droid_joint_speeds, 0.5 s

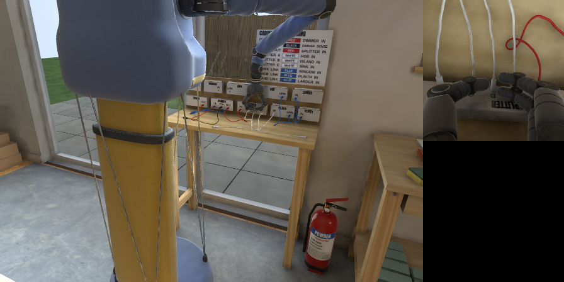R joints 93 43 -124 106 -55 -12 61, 721 -276 913, 12 0 -99, 2 100 0, 13, tips 0 -19 158, 15 17 160, -15 17 160. Torso joints 886. Camera -963 -661 1377, 86 34 -37, 38 -93 1

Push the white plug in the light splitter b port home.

[-0.02, -0.01, 0.00, -0.03, 0.02, 0.00, -0.02, 0.97, 0.000, 0.006, -0.001, 0.000, -0.007, -0.001, 0.000, -0.007, -0.001, 0.000]
